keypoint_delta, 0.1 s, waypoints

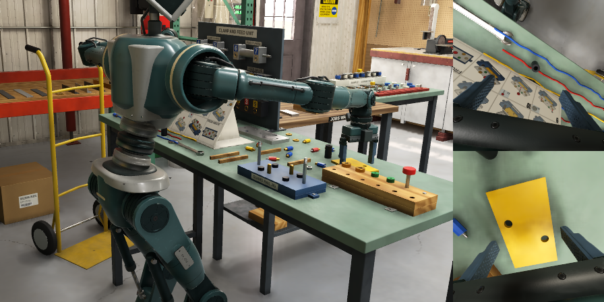R 442 482 1583, 1 100 -2, 91 0 41, 104. L -213 333 1931, 0 100 0, -81 0 58, 110. Base. Camera 506, 1 28 96, 100 -3 0

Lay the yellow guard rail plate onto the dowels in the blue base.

R499512501501500501501499501 L499500500502501500502500500 B500500500
